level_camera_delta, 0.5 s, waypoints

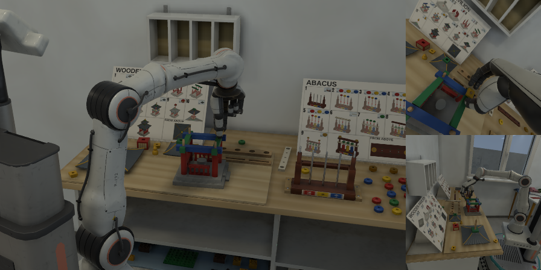R 62 587 1436, 0 100 0, 9 0 100, 39, tips 21 35 177, 34 95 178, 9 96 178, -14 58 85, -31 57 77. Base. Camera 751, 0 39 92, 100 -1 0

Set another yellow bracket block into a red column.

R475477518500499500499t500501500i500500500m500501500r499500506l501499507
